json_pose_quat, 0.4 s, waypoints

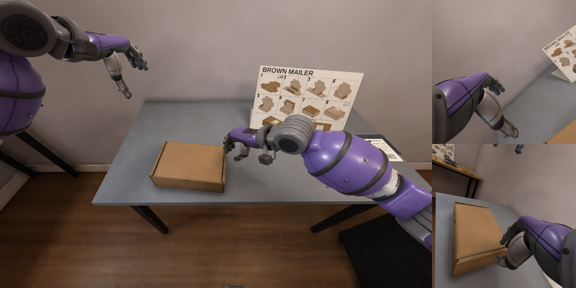R 458 -55 954, 5 20 -98, 74 65 17, 25, tips 15 27 124, 21 67 125, 4 67 125, -13 68 122. L 535 214 1178, 30 -7 -95, -93 21 -31, 84, tips 15 3 125, 21 -96 126, 4 -96 125, -13 -97 122. Base. Head 0 49. Camera 137 0 1371, 66 0 -75, 0 -100 0
{"right": {"position": [0.458, -0.055, 0.954], "rotation": [0.019, -0.404, -0.909, -0.104], "gripper": 0.025, "thumb": [0.015, 0.027, 0.124], "index": [0.021, 0.067, 0.125], "middle": [0.004, 0.067, 0.125], "ring": [-0.013, 0.068, 0.122]}, "left": {"position": [0.535, 0.214, 1.178], "rotation": [0.097, -0.617, 0.771, -0.122], "gripper": 0.084, "thumb": [0.015, 0.003, 0.125], "index": [0.021, -0.096, 0.126], "middle": [0.004, -0.096, 0.125], "ring": [-0.013, -0.097, 0.122]}, "base": [0.000, 0.000, 0.000], "head": [0.000, 0.851]}

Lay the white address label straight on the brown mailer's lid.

{"right": {"gripper": 0.026, "thumb": [0.015, 0.026, 0.124]}, "left": {"position": [0.536, 0.213, 1.178], "ring": [-0.013, -0.096, 0.122]}, "base": [-0.002, -0.062, 0.003]}
